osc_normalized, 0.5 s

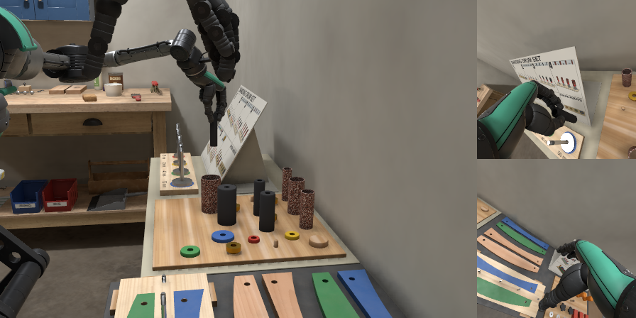R 417 -384 414, 0 0 -100, 100 0 0, 96, tips 15 -12 123, 21 106 124, 4 106 125, -13 107 122, -28 104 102. L 521 419 216, 1 1 -100, -64 -77 -1, 11, tips 15 -33 124, 23 -58 125, 6 -61 125, -10 -43 56, -22 -41 51. Base. Camera 439 -808 445, 12 95 -27, 99 -12 1

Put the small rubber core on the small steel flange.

[0.000, 0.000, 0.000, 0.000, 0.000, 0.000, -1.00, 0.000, 0.000, 0.000, 0.000, 0.000, 0.000, 0.000, 0.000, 0.000, 0.000, 0.000, 0.000, 0.000, 0.000, 0.000, -0.208, 0.720, 0.019, -0.005, -0.002, 0.137, 1.00, -0.010, 0.001, -0.004, 0.000, 0.000, 0.000, 0.000, 0.000, 0.000, 0.000, 0.000, 0.000, 0.000, 0.000, 0.000, 0.000, 0.000, 0.000]
